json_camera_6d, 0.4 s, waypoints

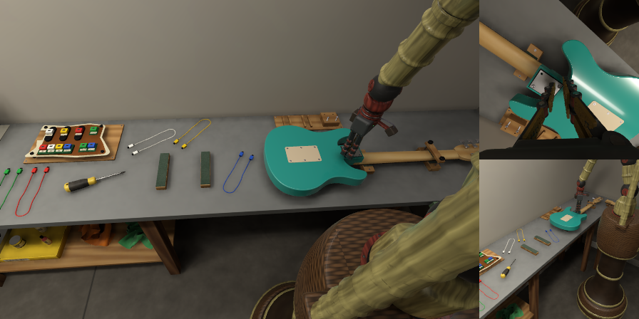R 401 -31 963, -3 63 78, -73 52 -45, 17. Base. Camera 832, 3 -62 -78
{"arm": {"position": [0.401, -0.031, 0.963], "rotation": [0.684, 0.582, -0.440, -0.729, 0.519, -0.446], "gripper": 0.017}, "base": [0.000, 0.000, 0.000]}

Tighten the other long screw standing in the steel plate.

{"arm": {"position": [0.402, -0.033, 0.965], "rotation": [0.986, -0.109, 0.123, 0.162, 0.774, -0.612], "gripper": 0.017}, "base": [0.000, 0.000, 0.000]}
